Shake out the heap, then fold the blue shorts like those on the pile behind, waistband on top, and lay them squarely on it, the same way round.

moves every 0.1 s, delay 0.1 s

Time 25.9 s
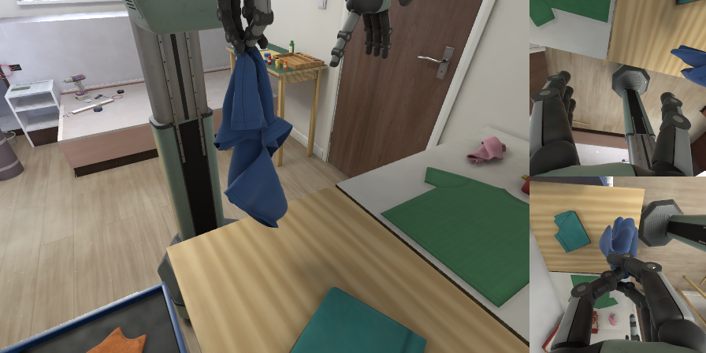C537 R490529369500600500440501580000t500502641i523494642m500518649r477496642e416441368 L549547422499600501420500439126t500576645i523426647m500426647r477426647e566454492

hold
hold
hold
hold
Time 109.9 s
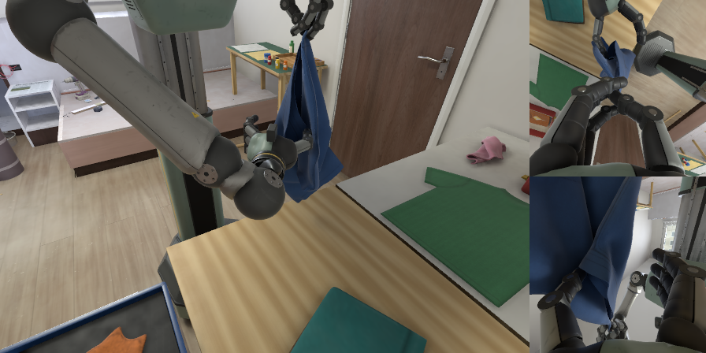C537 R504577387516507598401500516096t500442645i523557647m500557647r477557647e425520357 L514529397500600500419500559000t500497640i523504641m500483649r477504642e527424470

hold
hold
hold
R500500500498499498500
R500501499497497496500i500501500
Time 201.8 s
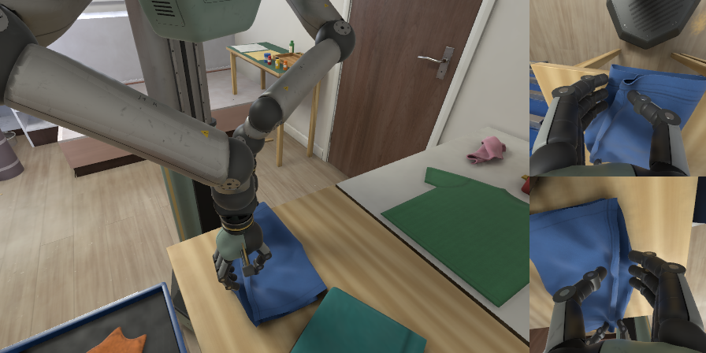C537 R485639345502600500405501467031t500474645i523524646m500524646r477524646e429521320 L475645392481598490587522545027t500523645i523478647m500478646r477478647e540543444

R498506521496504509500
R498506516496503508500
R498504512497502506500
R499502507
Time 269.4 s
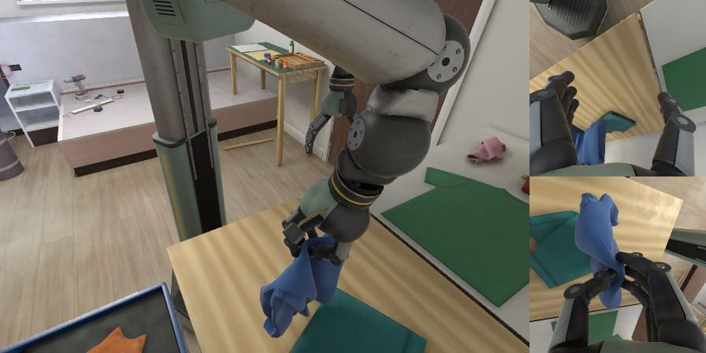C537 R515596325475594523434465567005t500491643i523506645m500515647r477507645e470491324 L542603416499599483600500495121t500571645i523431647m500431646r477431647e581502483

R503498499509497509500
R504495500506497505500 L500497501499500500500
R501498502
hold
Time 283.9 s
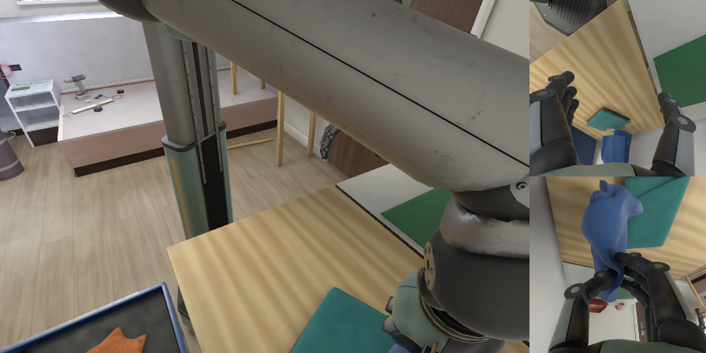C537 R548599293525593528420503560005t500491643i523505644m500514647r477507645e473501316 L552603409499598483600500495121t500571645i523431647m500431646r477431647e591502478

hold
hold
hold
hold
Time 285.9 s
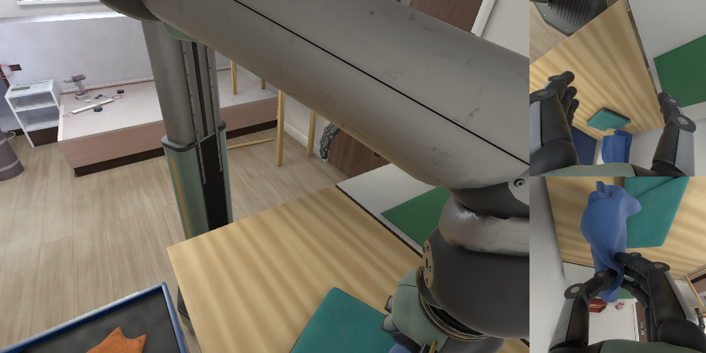C537 R548599293525593529420503560005t500491643i523505644m500514647r477507645e473501316 L551603409499598483600500495121t500571645i523431647m500431646r477431647e591502478

hold
hold
hold
hold
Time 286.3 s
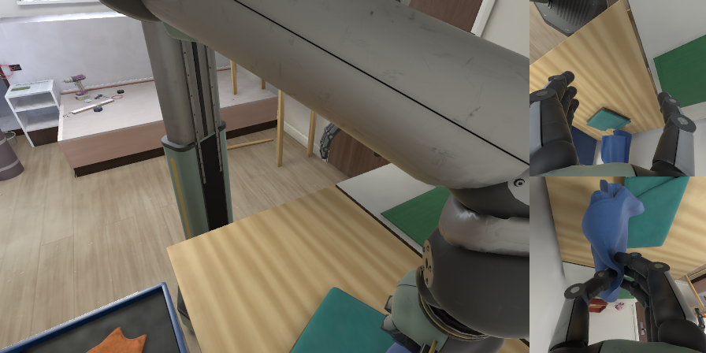C537 R548599293525593529420503560005t500491643i523505644m500514647r477507645e473501316 L551603409499598483600500495121t500571645i523431647m500431646r477431647e591502478

hold
hold
hold
hold
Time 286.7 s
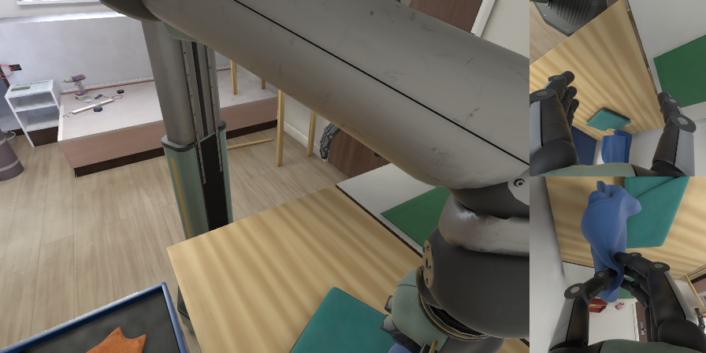C537 R548599293525593529420503560005t500491643i523505644m500514647r477507645e473501316 L551603409499598483600500495121t500571645i523431647m500431646r477431647e591502478

hold
hold
hold
hold
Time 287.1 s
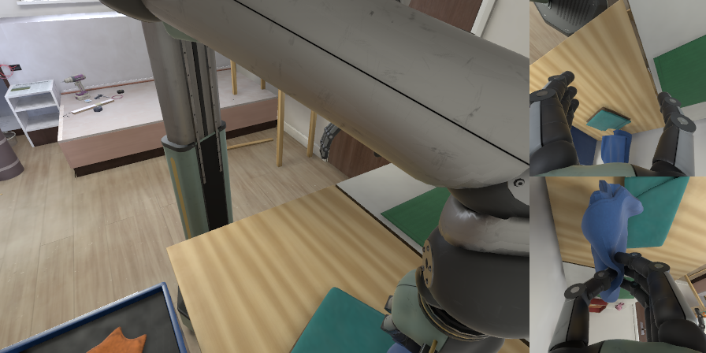C537 R548599293525593529420503560005t500491643i523505644m500514647r477507645e473501316 L551603409499598483600500495121t500571645i523431647m500431646r477431647e591502478

hold
hold
hold
hold
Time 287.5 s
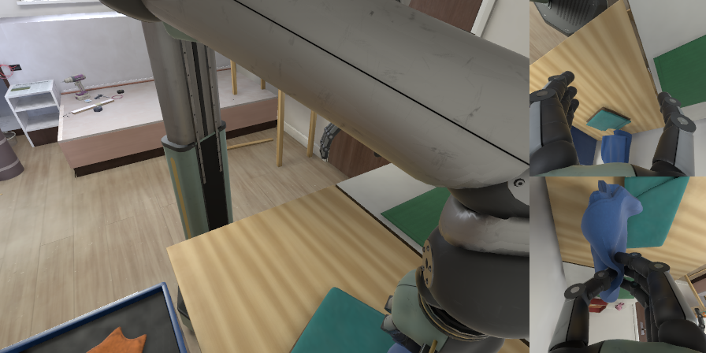C537 R548599293525593529420503560005t500491643i523505644m500514647r477507645e473501316 L551603409499598483600500495121t500571645i523431647m500431646r477431647e591502478

hold
R502498502
R504498501499500499500
R506499500499501499500
R507500500499501498500
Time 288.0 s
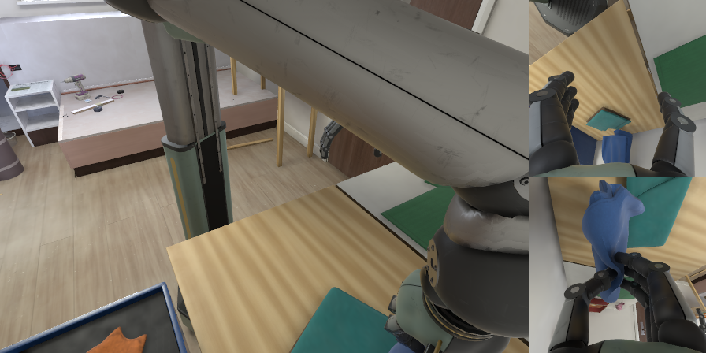C537 R549599293526593528420504560005t500491643i523505644m500514647r477507645e474501316 L551603409499598483600500495121t500571645i523431647m500431646r477431647e591502478

R507501501498501498500
R505502501498501498500
R502503502498501498500
R499505502498501498500
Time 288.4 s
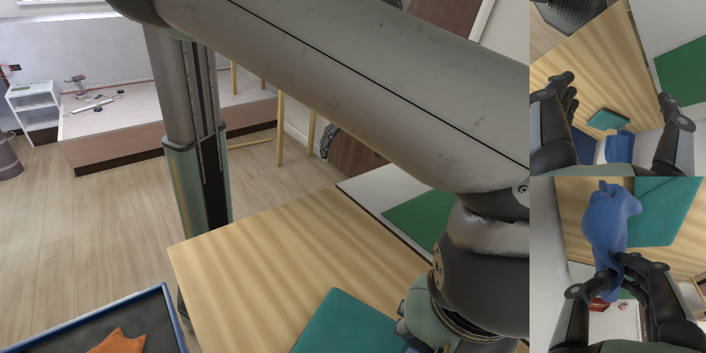C537 R552600292528592526421507561005t500491643i523505644m500514647r477507645e475502317 L551603409499598483600500495121t500571645i523431647m500431646r477431647e591502478

R497507503498501498500
R496508504498501497500
R495509505498501497500
R495509505497502498500
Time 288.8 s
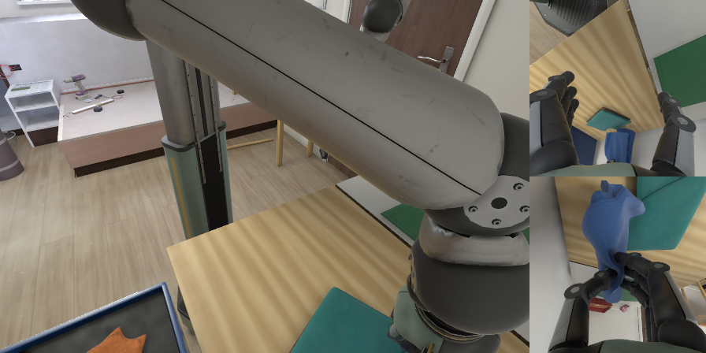C537 R551604293532592523422512562005t500491643i523505644m500514647r477507645e470504315 L551603409499598483600500495121t500571645i523431647m500431646r477431647e591502478

R495509506497502498500
R495508506497501498500
R495507506497501498500
R494507506497501498500
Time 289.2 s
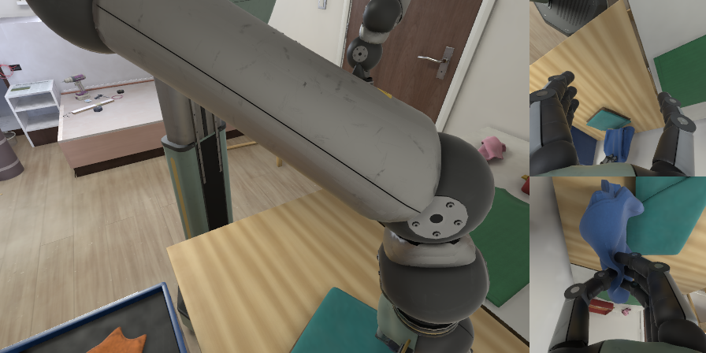C537 R550608295535592518424516563005t500491643i523504644m500514647r477507645e464507314 L551603409499598483600500495121t500571645i523431647m500431646r477431647e591502478

R495505506
R496503505499501499500
hold
R499499502499500500500
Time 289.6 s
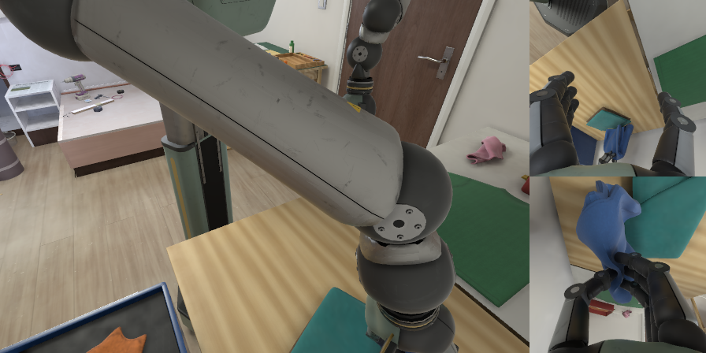C537 R548611296537592515425519563005t500491643i523504644m500514647r477507645e460508313 L551603409499598483600500495121t500571645i523431647m500431646r477431647e591502478

hold
hold
hold
hold
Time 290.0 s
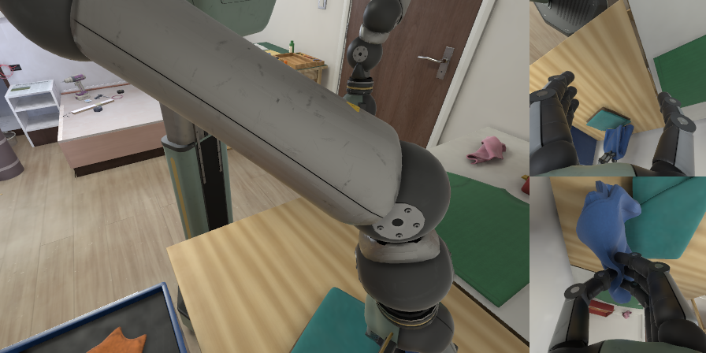C537 R548611296536592515425520563005t500491643i523504644m500514647r477507645e460508313 L551603409499598483600500495121t500571645i523431647m500431646r477431647e591502478

R500499501
R500499500
hold
R500498501
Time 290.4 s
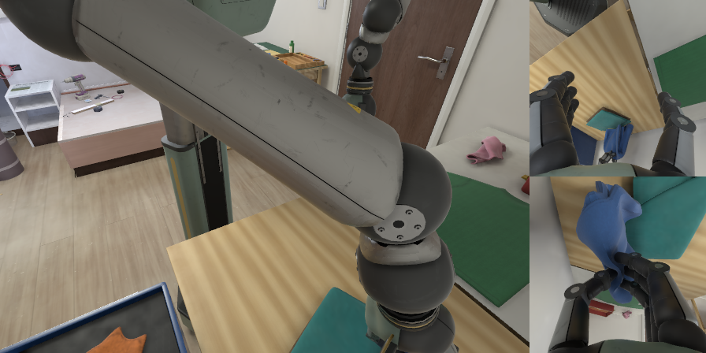C537 R548611296536592515425520563005t500491643i523504644m500514647r477507645e460508313 L551603409499598483600500495121t500571645i523431647m500431646r477431647e591502478

hold
hold
hold
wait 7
R498500503499500500500
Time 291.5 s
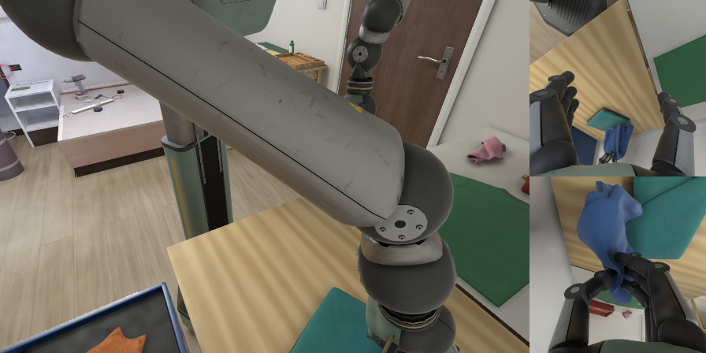C537 R548611296536592515425520563005t500491643i523504644m500514647r477507645e460508313 L551603409499598483600500495121t500571645i523431647m500431646r477431647e591502478

R497501504498500500500
R496503506497501500500
R494504507496501501500
R492506510495501501500
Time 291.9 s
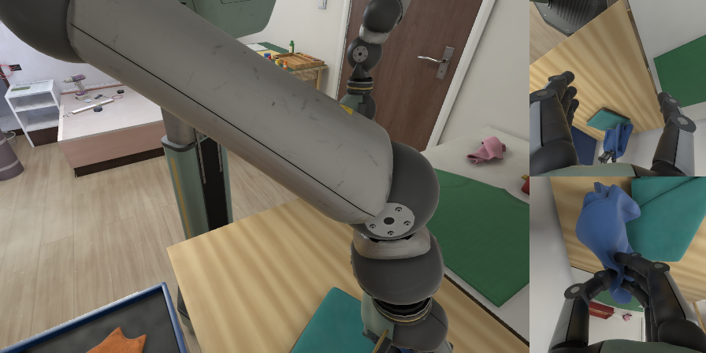C537 R547613297536593512425521563005t500491643i523504644m500514647r477507645e459508313 L551603409499598483600500495121t500571645i523431647m500431646r477431647e591502478

R492508512494501500500
R490510515492501501500
R488511516491501501500
R487513517490501501500
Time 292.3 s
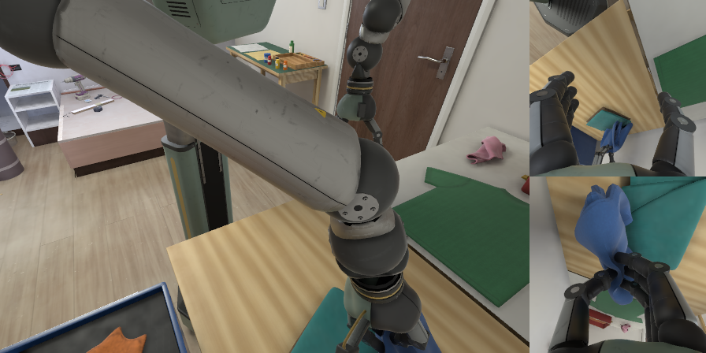C537 R543617302535594502426527562005t500491643i523504644m500514647r477507645e455509312 L551603409499598483600500495121t500571645i523431647m500431646r477431647e591502478

R486513518489501501500
R488512517490500500500
R489513515492500500500
R490512512493501500500r500495498
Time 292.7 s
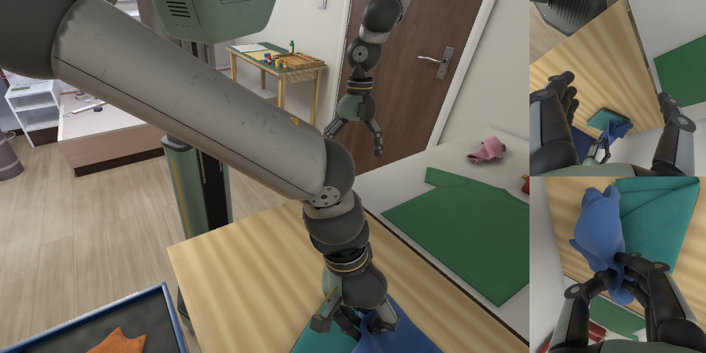C537 R538623308534593487426535558005t500491643i523504644m500514647r477506645e451512312 L551603410499598483600500495121t500571645i523431647m500431646r477431647e591502478

R492510511494501499500
R494507508495500499500
R495505506496500500500
R497502504
